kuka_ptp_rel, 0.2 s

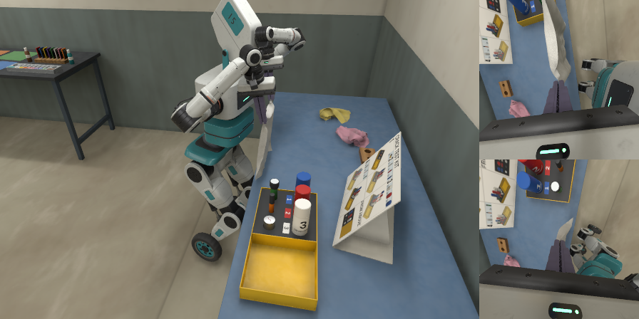R joints 132 62 -83 102 -56 114 -54, 358 -284 306, 13 17 -98, -95 -27 -17, 2. L joints 132 2 -74 90 -59 100 21, 298 -75 306, 20 -8 -98, -95 -26 -17, 2. Torso joints 279. Base. Camera 813 -1298 888, -40 72 -57, 88 48 -1

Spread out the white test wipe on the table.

R: PTP_REL {A1 2.30, A2 1.47, A3 -2.94, A4 0.01, A5 0.91, A6 0.75, A7 -2.75}
R: GRIP(0.0)
L: PTP_REL {A1 0.67, A2 -2.37, A3 -0.14, A4 -1.43, A5 1.12, A6 -0.17, A7 2.57}
L: GRIP(2.3)
